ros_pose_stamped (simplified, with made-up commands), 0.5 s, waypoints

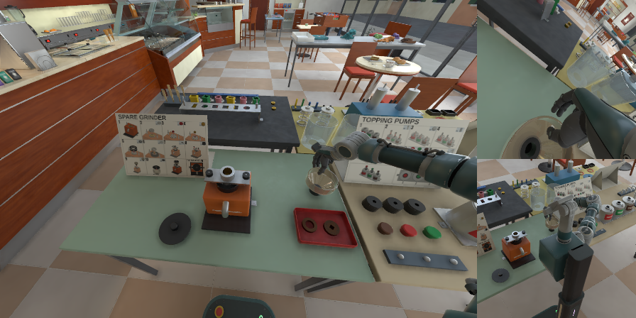R 626 -301 97, -12 0 -99, 99 1 -12, 28, tips 15 26 124, 23 69 125, 6 68 125, -10 40 66, -22 39 59. Base. Head 6 46. Camera 134 3 636, 69 7 -72, 10 -99 0
pose: {position: {x: 0.6259, y: -0.3006, z: 0.0968}, orientation: {x: -0.701, y: -0.710, z: 0.042, w: 0.046}}
gripper: {position: 0.0278}
thumb: {thumb_x: 0.0146, thumb_y: 0.0256, thumb_z: 0.1242}
index: {index_x: 0.0234, index_y: 0.0686, index_z: 0.1251}
middle: {middle_x: 0.0062, middle_y: 0.0682, middle_z: 0.1254}
ring: {ring_x: -0.0098, ring_y: 0.0401, ring_z: 0.0659}
little: {little_x: -0.0216, little_y: 0.0390, little_z: 0.0594}
base: {forward: 0.0000, left: 0.0000, turn_left: 0.000}
head: {pan: 0.100, tilt: 0.801}

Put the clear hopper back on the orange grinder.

pose: {position: {x: 0.6261, y: -0.3008, z: 0.0971}, orientation: {x: -0.701, y: -0.710, z: 0.042, w: 0.046}}
gripper: {position: 0.0123}
thumb: {thumb_x: 0.0147, thumb_y: 0.0333, thumb_z: 0.1242}
index: {index_x: 0.0234, index_y: 0.0610, index_z: 0.1251}
middle: {middle_x: 0.0062, middle_y: 0.0585, middle_z: 0.1255}
ring: {ring_x: -0.0099, ring_y: 0.0402, ring_z: 0.0663}
little: {little_x: -0.0213, little_y: 0.0389, little_z: 0.0599}
base: {forward: -0.0001, left: 0.0000, turn_left: 0.000}
